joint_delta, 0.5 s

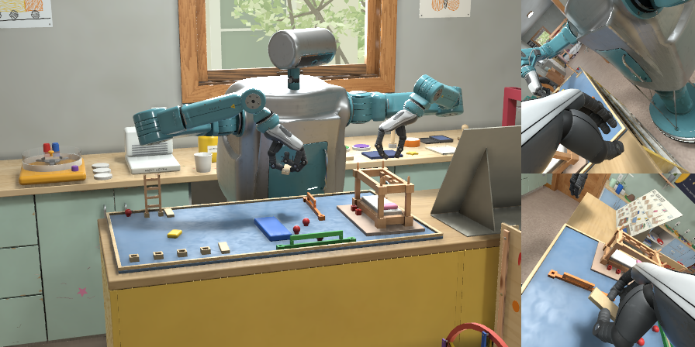R joints 110 61 -75 126 103 -73 11, 425 -165 124, -14 -5 -99, 52 85 -11, 7, tips 18 31 106, 18 62 108, 6 45 63. L joints 104 77 -71 132 130 -78 -47, 338 224 121, 0 0 -100, 23 97 0, 22, tips 15 -28 124, 23 -65 125, 6 -65 125. Torso joints 176. Base. Camera 2159 -974 591, -89 38 -24, 39 92 -1

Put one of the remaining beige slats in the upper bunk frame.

R569277448415336444957493t500506497i501493496m500500500 L500501500500500501499501t500500500i500501501m500500500 B500500500
